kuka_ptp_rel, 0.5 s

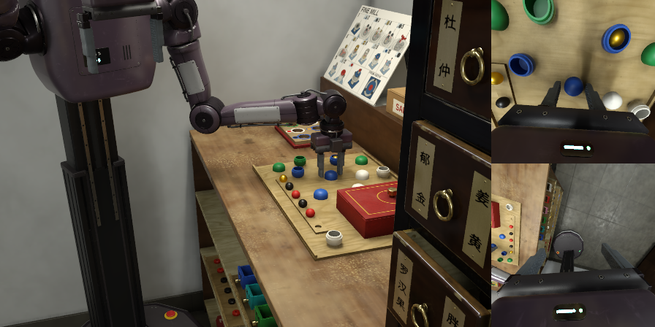R joints 148 9 -137 77 -77 62 141, 523 -125 1341, 0 0 -100, 0 -100 0, 110. L joints 6 8 42 89 15 -99 101, 371 536 889, 0 0 -100, 38 92 0, 48. Torso joints 852. Base. Camera 1365 -494 1521, -74 54 -39, 60 80 -4

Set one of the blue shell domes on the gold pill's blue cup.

L: PTP_REL {A1 0.15, A2 0.14, A3 0.03, A4 -0.26, A5 -0.04, A6 -0.14, A7 -0.03}
L: GRIP(35.9)
